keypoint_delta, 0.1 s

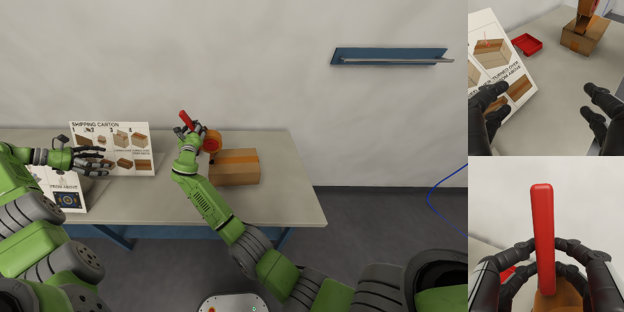R -178 389 583, -7 0 100, 91 -41 7, 15, tips 19 -16 145, 18 15 145, -18 16 145, -18 -15 146. L -541 465 451, 61 61 50, 63 0 -78, 100, tips 18 58 147, 18 -58 146, -18 -58 147, -18 58 147. Base. Head -3 44. Camera 708, 0 70 72, 100 0 0

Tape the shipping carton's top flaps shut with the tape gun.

R482504498513493502486503500t501533480i500457470m500456469r499542472 L500500500t500500500i500500500m500500500 B500500500
